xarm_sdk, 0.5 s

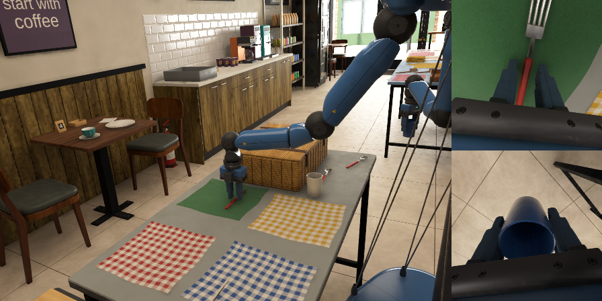R 330 -420 904, 0 0 -100, 19 98 0, 59. L 480 542 821, 0 0 -100, -91 -42 0, 28. Base. Camera -510 1225 1451, 78 -52 -34, -57 -82 -7
right.set_servo_cartesian([329.5, -420.0, 904.0, -180.0, -0.2, 169.0])
right.set_gripper_position(535)
left.set_servo_cartesian([480.0, 541.9, 821.1, 179.8, 0.1, -65.0])
left.set_gripper_position(253)
base.move(0.0, 0.0, 0.0)

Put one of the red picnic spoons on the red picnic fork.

right.set_servo_cartesian([328.8, -420.3, 904.2, -179.8, 0.2, 169.0])
right.set_gripper_position(511)
left.set_servo_cartesian([445.1, 518.6, 869.6, 179.8, 0.1, -65.0])
base.move(0.0, -0.1, 0.0)
